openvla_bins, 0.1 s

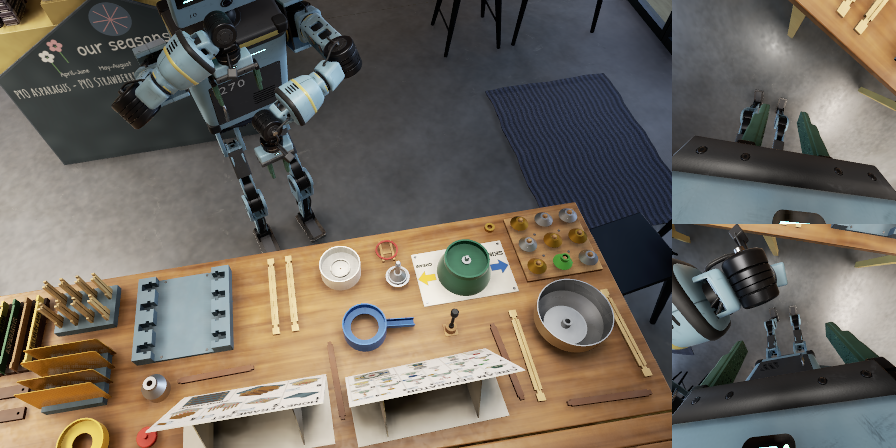R -274 -375 1458, 9 56 83, -88 43 -20, 110. L -183 -173 1664, 9 56 82, -88 43 -20, 40. Base. Camera 1469, -8 -56 -83

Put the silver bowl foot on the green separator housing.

128 128 128 128 128 128 255 128 128 128 128 128 128 93 133 132 127
